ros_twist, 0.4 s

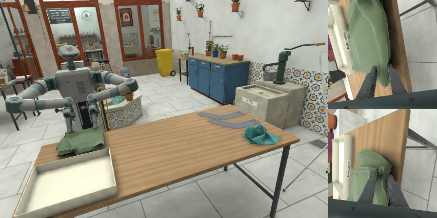R 568 -78 62, 73 -7 -68, -68 7 -73, 30. L 587 107 63, 73 -7 -68, -68 7 -73, 30. Base. Camera 2011 179 728, -87 30 -39, 36 93 -7

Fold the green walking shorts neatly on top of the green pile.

right_twist: {linear: {x: -0.048, y: 0.006, z: 0.047}, angular: {x: 0.00, y: 0.00, z: 0.00}}
right_gripper: {position: 0.030}
left_twist: {linear: {x: -0.050, y: 0.006, z: 0.044}, angular: {x: 0.00, y: 0.00, z: 0.00}}
left_gripper: {position: 0.030}
cmd_vel: {linear: {x: 0.000, y: 0.000}, angular: {z: 0.000}}
